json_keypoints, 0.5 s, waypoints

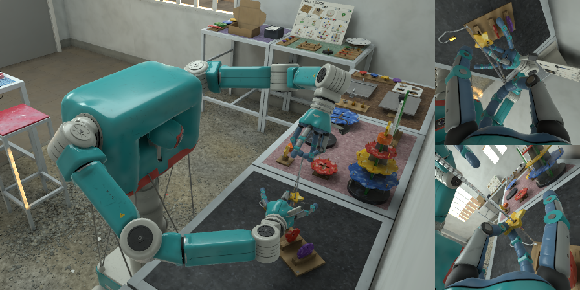R 540 43 137, -15 98 -11, 2 -11 -99, 0, tips 0 -7 122, 77 0 122, 0 7 123, -76 0 122. L 557 52 282, -3 -54 -84, 100 -6 0, 0, tips 0 4 113, 76 0 122, 0 -6 113, -75 0 122. Base. Camera 796 -757 817, -45 72 -53, 84 55 3
{"right": {"points": [557.8, -74.7, 150.0, 539.6, 44.3, 147.2, 540.0, 42.2, 127.1], "thumb": [0.0, -6.5, 122.2], "index": [76.5, 0.0, 121.6], "middle": [0.0, 7.1, 122.9], "ring": [-76.2, 0.0, 121.8]}, "left": {"points": [560.9, 116.0, 383.6, 567.0, 50.9, 282.4, 547.1, 52.2, 282.4], "thumb": [0.0, 4.4, 112.8], "index": [75.7, 0.0, 122.0], "middle": [0.0, -5.6, 112.8], "ring": [-75.3, 0.0, 121.8]}, "base": [0.0, 0.0, 0.000]}

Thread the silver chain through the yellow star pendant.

{"right": {"points": [558.9, -74.5, 192.7, 540.8, 44.5, 189.8, 541.1, 42.4, 169.9], "thumb": [0.0, 6.6, 113.3], "index": [77.1, 0.0, 121.1], "middle": [0.0, -15.1, 107.3], "ring": [-75.9, 0.0, 121.9]}, "left": {"points": [561.3, 116.9, 368.9, 567.7, 51.9, 267.7, 547.3, 53.1, 267.7], "thumb": [0.0, -3.2, 106.2], "index": [75.6, 0.0, 122.0], "middle": [0.0, 6.5, 103.7], "ring": [-75.8, 0.0, 121.4]}, "base": [-0.1, 0.0, 0.000]}
